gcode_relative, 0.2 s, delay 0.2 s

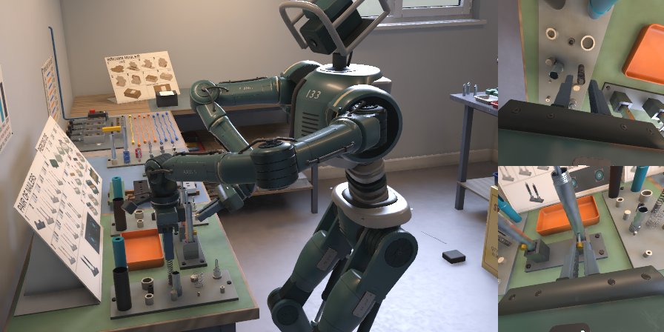R 414 -52 856, 86 1 -51, 1 -100 0, 10. L 524 182 878, 0 0 -100, 1 -100 0, 28. Base. Camera 581 1391 1498, -20 -92 -33, -98 22 -3

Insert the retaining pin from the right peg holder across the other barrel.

T1 G91 G1 X4.9 Y0.9 Z0.3 A0.0 B0.0 C0.0 S0.0
T2 G91 G1 X0.0 Y0.4 Z-4.3
